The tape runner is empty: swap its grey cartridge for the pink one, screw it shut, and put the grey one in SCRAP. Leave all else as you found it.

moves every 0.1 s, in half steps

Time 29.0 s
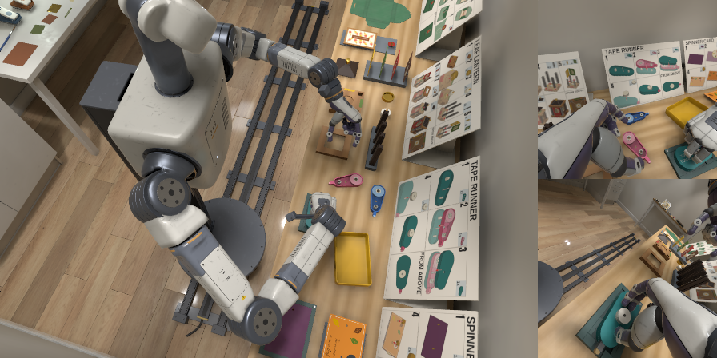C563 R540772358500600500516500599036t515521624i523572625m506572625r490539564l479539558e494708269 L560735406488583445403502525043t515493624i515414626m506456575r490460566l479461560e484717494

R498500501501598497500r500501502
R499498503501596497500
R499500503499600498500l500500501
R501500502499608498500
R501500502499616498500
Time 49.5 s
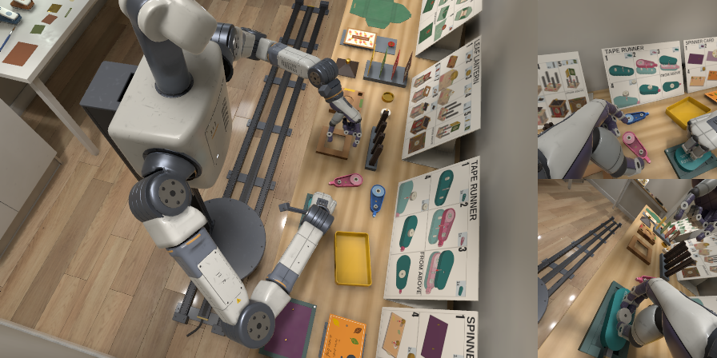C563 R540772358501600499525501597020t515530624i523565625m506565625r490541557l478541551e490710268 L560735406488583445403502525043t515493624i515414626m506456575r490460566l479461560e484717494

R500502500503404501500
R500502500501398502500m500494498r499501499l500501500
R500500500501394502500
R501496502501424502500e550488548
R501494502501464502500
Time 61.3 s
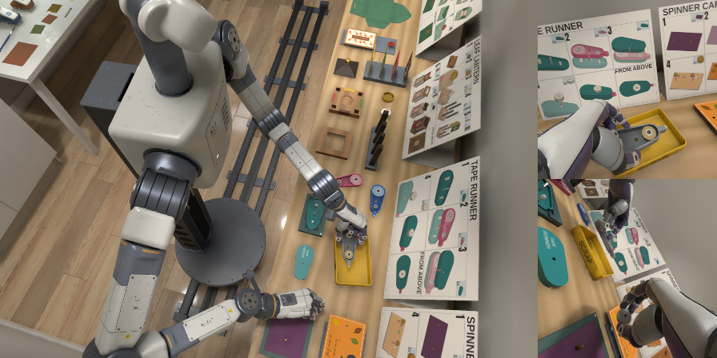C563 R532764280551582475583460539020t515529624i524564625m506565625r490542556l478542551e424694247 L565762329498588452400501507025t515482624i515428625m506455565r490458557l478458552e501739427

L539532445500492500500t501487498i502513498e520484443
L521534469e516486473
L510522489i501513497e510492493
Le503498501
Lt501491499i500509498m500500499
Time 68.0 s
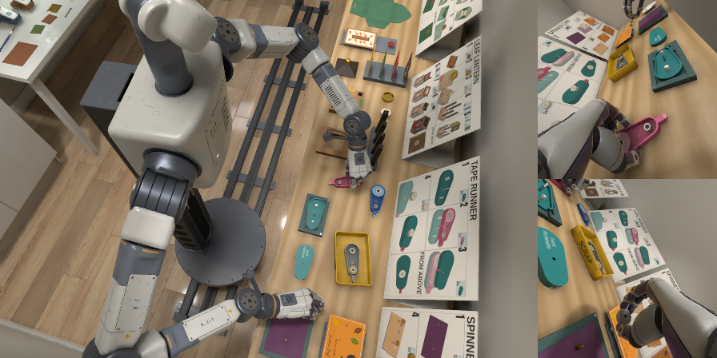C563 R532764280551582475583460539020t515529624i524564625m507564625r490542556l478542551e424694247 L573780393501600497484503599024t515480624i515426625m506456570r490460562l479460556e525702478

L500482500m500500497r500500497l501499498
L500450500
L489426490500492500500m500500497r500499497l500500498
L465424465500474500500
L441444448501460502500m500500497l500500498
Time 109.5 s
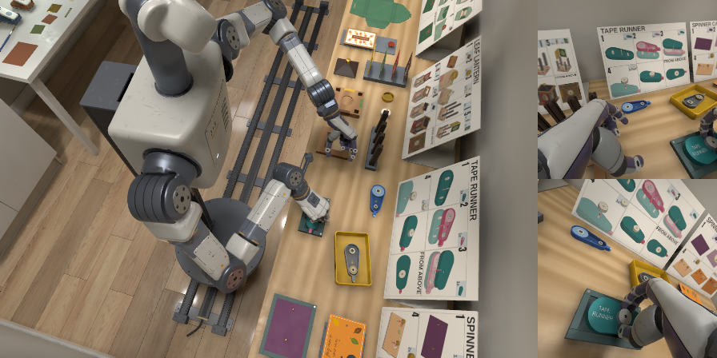C563 R540772358500600501586500450021t514528624i523564625m506565625r490543556l478542551e471740303 L561755404489583445403502524039t515490624i515416625m506456574r490460566l479461559e499694503

R500500500500496500500t500502500i500499500m500499500
R500498500500482500500t500499500i500501500m500501500
R500498500500454500500t500497500i500504500m500503500
R499498498500424500500t500495500i500506500m500506500r500500501l500500501e509468413
R499498498500400500500t501494500m500506500r500500503l500499503
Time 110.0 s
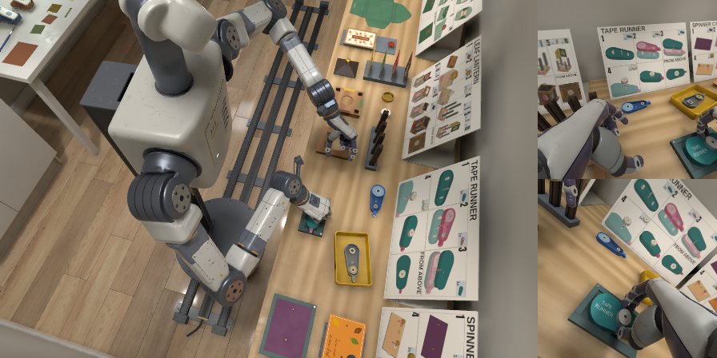C563 R540772358500600500599500485031t514524624i524570625m506570625r490543556l478542551e471737294 L561755404489583445403502524039t515490624i515416625m506456574r490460566l479461559e499694503

R501496497500386500500t501496500i500503500r500499503l501497504
R499496498501382502500t501499500i500502500r500498506l500499504
R499498498501382502500r500499504l500499502e551408404
R500498500503386501500r500500504l500500502
R501498497503392501500r500500502
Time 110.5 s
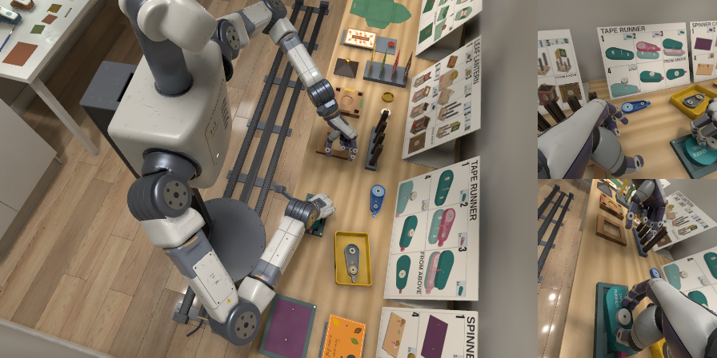C563 R539772358500600499566501575036t515521624i524572625m506573625r490541563l478539556e482718270 L561755404489583445403502524039t515490624i515416625m506456574r490460566l479461559e499694503

R501498497503400501500r500500502l501500502
R502498499503406501500r500500502
R502500499503408501500l500500502
R503498501501404502500r500499501l500500502
R503498501501402502500
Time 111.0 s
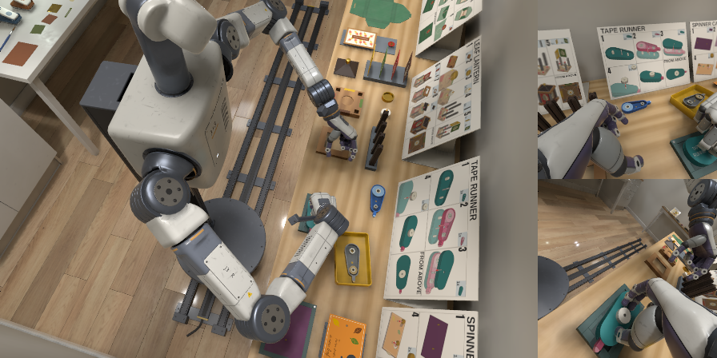C563 R540772358500600499489501599036t515521624i524572625m506573625r490541566l479539559e498703269 L561755404489583445403502524039t515490624i515416625m506456574r490460566l479461559e499694503

R501498502501394502500
R500500500501386502500e568490577
R499500503501380502500
R501498502499378503500
R499498503499380503500e560478598
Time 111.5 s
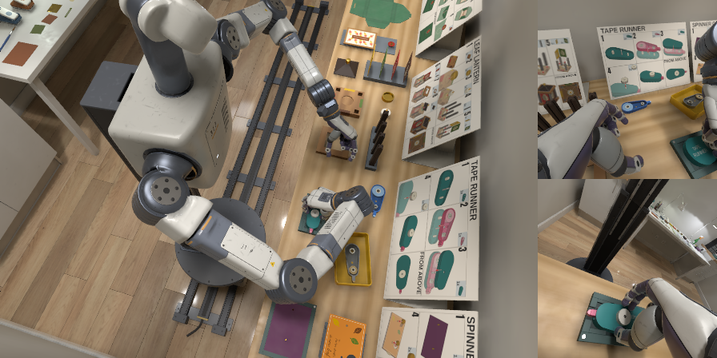C563 R540772358500600500410500544036t515522624i524572625m506573625r490540566l479539559e514701288 L561755404489583445403502524039t515490624i515416625m506456574r490460566l479461559e499694503

R500498500498386501500
R500500500498422501500
R500500500498464501500
hold
hold
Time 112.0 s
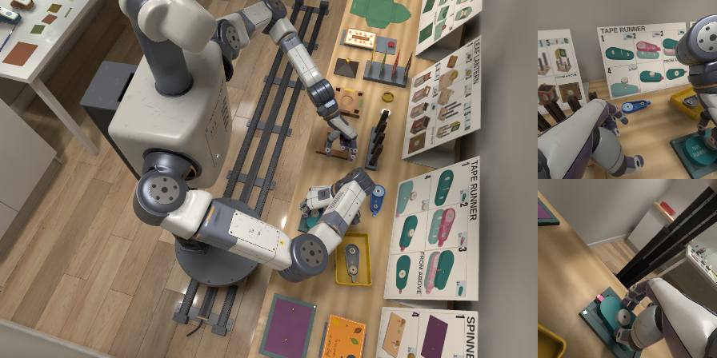C563 R540772358500600500400500500036t515522624i524572625m506573625r490540566l479539559e520698301 L561755404489583445403502524039t515490624i515416625m506456574r490460566l479461559e499694504

hold
R499502503t500510500i500490500m500489500
R499504503t500503500i500499500m500498500
R499504503t500509498i500496499m500496498r500500498l500500498
R500502500500502500500t500501500i500499500m500499500r499500500l501500500
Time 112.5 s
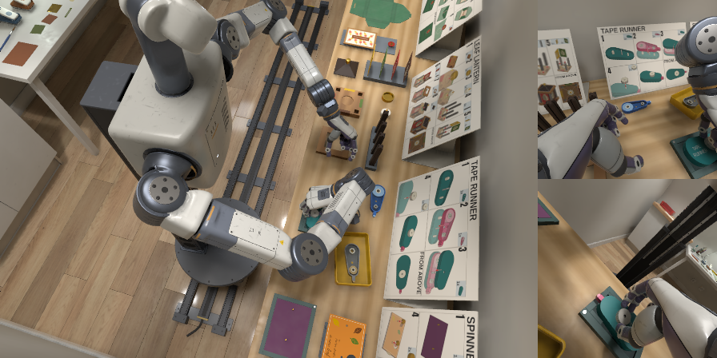C563 R540772358500600499400500501024t515528624i524567625m506567624r490540565l479539558e520698301 L561755404489583445403502524039t515490624i515416625m506456574r490460566l479461559e499694504

R500500500500512500500t500506499i500495500m500495500r499500500
R500500500500528500500t501511498i499493499m500493499r500501498l500500498
R498502501500558500500t501515496i499493498m500492497r500500497l500500497
R498502501500588500500r500500497e468514433
R499502498500608500500t502515495i499493498m500492497r500500497l501501498
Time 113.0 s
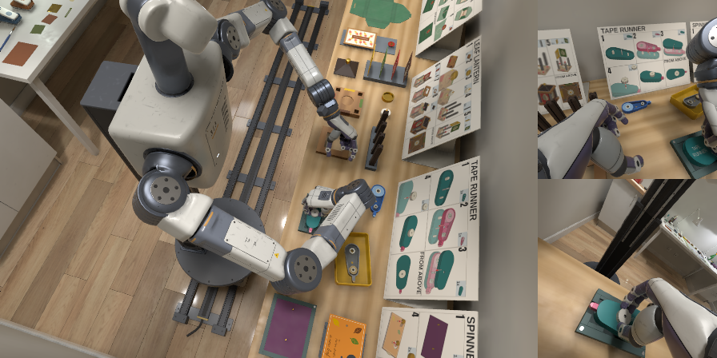C563 R540772358500600499411500545020t515529624i524564625m506564625r490540562l479539556e516700293 L561755404489583445403502524039t515490624i515416625m506456574r490460566l479461559e499694504

R499500498502616499500m500493498l501501498
R499502498502620499500t502515496r500500497l501501498e433512405
R499500498502620499500r500501497l500500498
R499500498502612499500
R498502501502608499500m500492497r500501498l500500498e426528443
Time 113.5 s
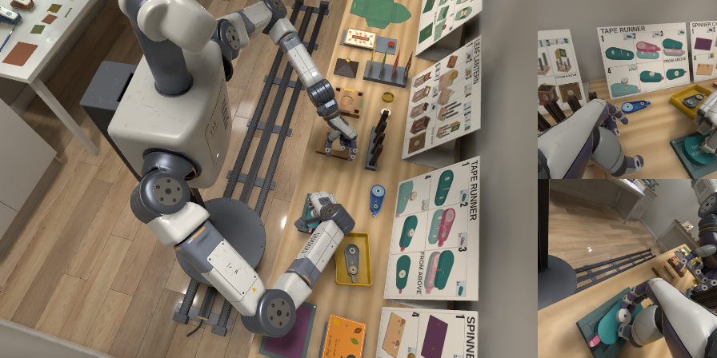C563 R540772358499600499491501600020t515530624i524564625m506565625r490541558l479540553e501703272 L561755404489583445403502524039t515490624i515416625m506456574r490460566l479461559e499694503

R498502501502602499500e424542464
R498502501500596500500
R498502501499594498500t503515496r500501499l500501499
R498502501499598498500
R498502501499606498500
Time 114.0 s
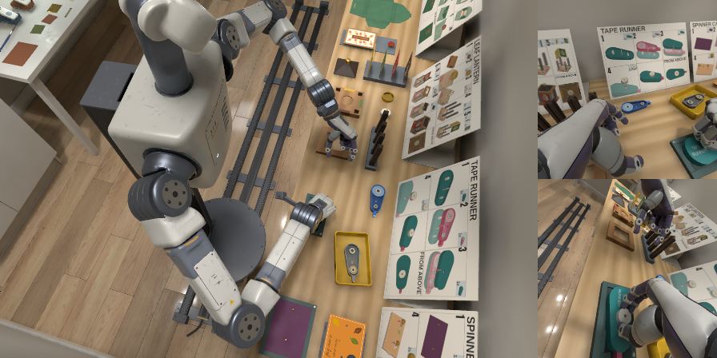C563 R539772358499600500569501572020t515530624i524564625m506565625r490542557l478541551e484715268 L561755404489583445403502524039t515490624i515416625m506456574r490460566l479461559e499694503

R501502502499612498500
R501502502499616498500
R500500500499608498500
R500502500497594499500
R500502500497578499500
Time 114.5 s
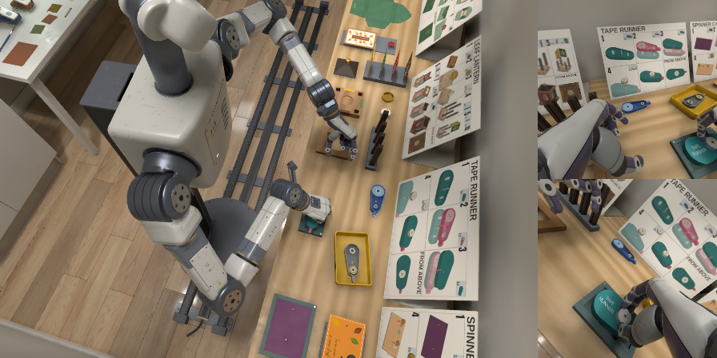C563 R539772358500600501600500492020t514529624i524564625m506565625r490542557l478541551e471734287 L561755404489583445403502524039t515490624i515416625m506456574r490460566l479461559e499694503

R500502500498570501500e494534579
R500502500498564501500t505515496r499501499
R500502500498556501500
R498500501498536501500
hold
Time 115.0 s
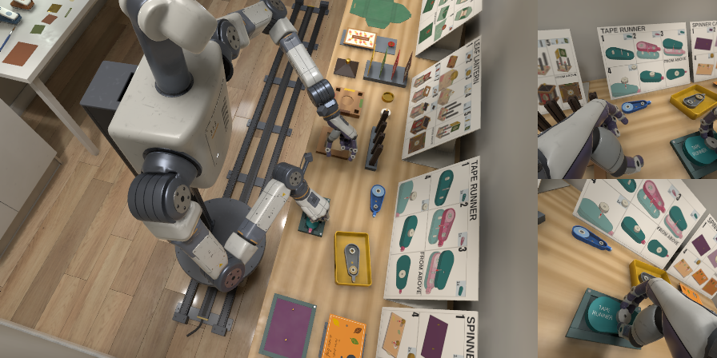C563 R539772359500600501586500449020t514530624i524564625m507565625r490543556l478541551e469741304 L561755404489583445403502524039t515490624i515416625m506456574r490460566l479461559e499694503

hold
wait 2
Rt503508498i499496499m499495498
R500500500t500501500i500499500m500499500
Rt500498500i500502500m500502500
Rt500496500i500504500m500504500
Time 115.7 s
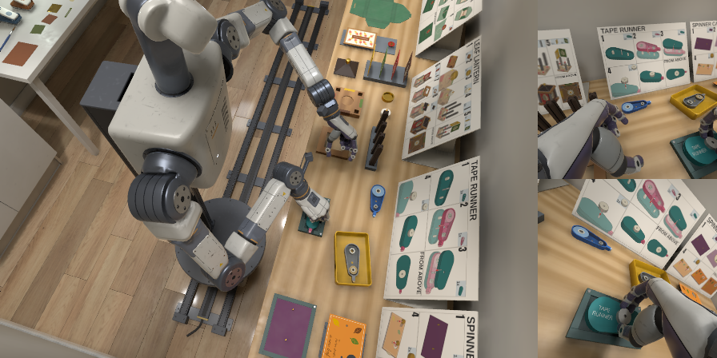C563 R539772359500600501586500450023t513528624i524565625m506566626r490543556l478541551e470741304 L561755404489583445403502524039t515490624i515416625m506456574r490460566l479461559e499694503

Rt501493500i500507500m500506500r500499502l500499502
Rt501494500r500497503l500499503
Rt501497500r500498506
Rr500500504l501499505
Ri499500500r500500503
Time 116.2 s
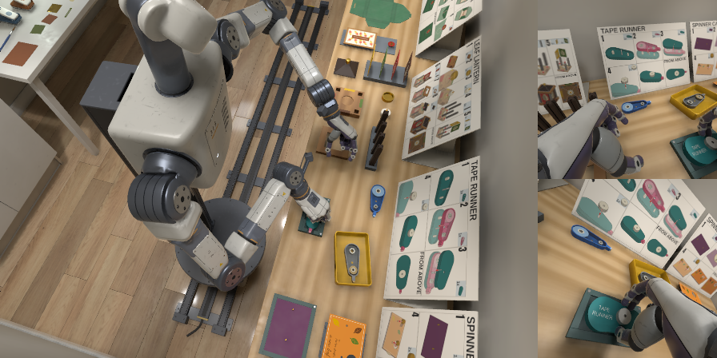C563 R539772358500600501586500449035t515522624i524572625m506572626r490541561l478540555e470741304 L561755404489583445403502524039t515490624i515416625m506456574r490460566l479461559e499694503

R499482498t500494500i499505500m500505500r500500502l500500503
R498454495r500500502l500500502
R492434477500500491500i500504500r500500502
R481432447500500480500r500500502e482490440
R471442417499500470500l501500501e455484404
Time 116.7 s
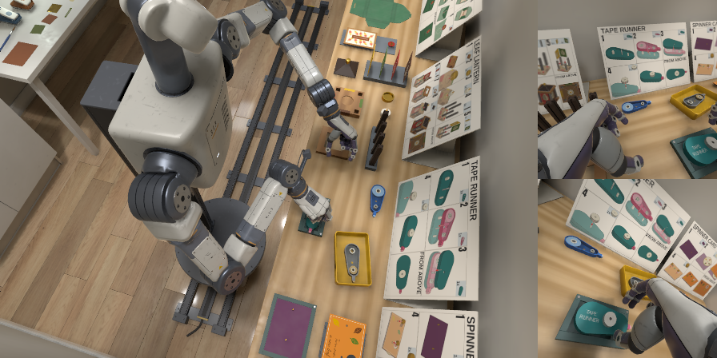C563 R538761354506600501586495449046t514516624i523577625m506577626r490541565l478539559e469740299 L561755404489583445403502524039t515490624i515416625m506456574r490460566l479461559e499694503

R465454404501500462500r500500501e431474386
R464466402502502460500e415462385
R464470406502502460500e411448386
R467476418500500461500
R474480433501500462500
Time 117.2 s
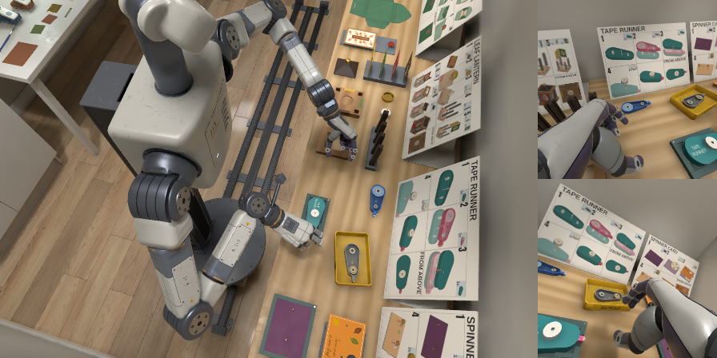C563 R531752330539592501579467449046t514516624i524577625m506577626r490541566l479539559e449729271 L561755404489583445403502524039t515490624i515416625m506456574r490460566l479461559e499694503

R482488455501500473500
R493494479501500487500
hold
hold
hold
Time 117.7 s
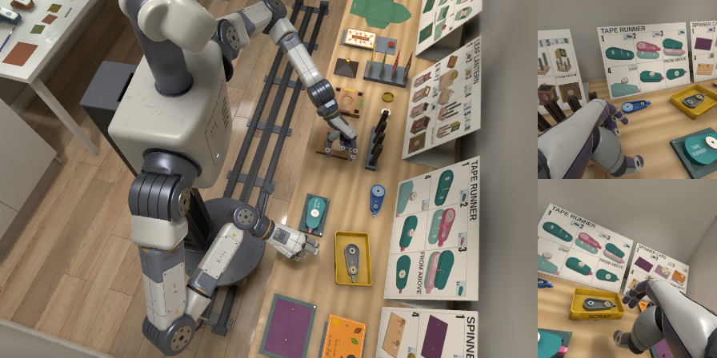C563 R529750325550586502575458449046t514516624i524577625m506577626r490541566l479539559e443724265 L561755404489583445403502524039t515490624i515416625m506456574r490460566l479461559e499694503

hold
hold
hold
R500500500
hold
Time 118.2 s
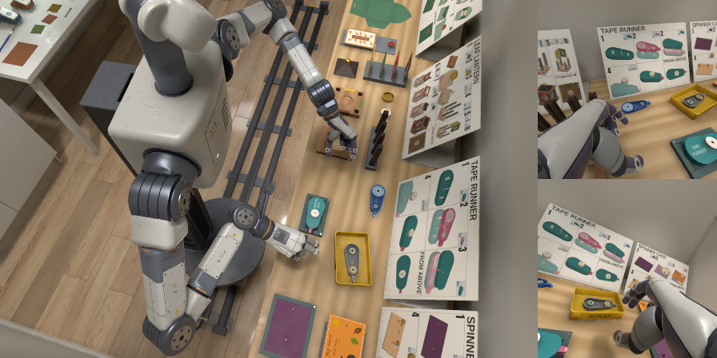C563 R529750325550587502575458449046t514516624i524577625m506577626r490541566l479539559e443724265 L561755404489583445403502524039t515490624i515416625m506456574r490460566l479461559e499694503

hold
hold
hold
hold
hold
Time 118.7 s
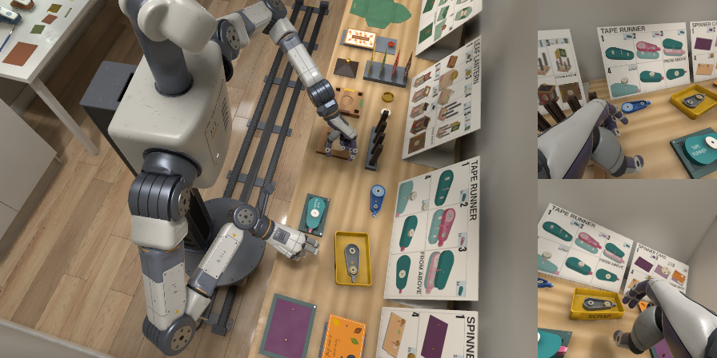C563 R529750324550587502575458449046t514516624i524577625m506577626r490541566l479539559e443724265 L561755404489583445403502524039t515490624i515416625m506456574r490460566l479461559e499694503

done
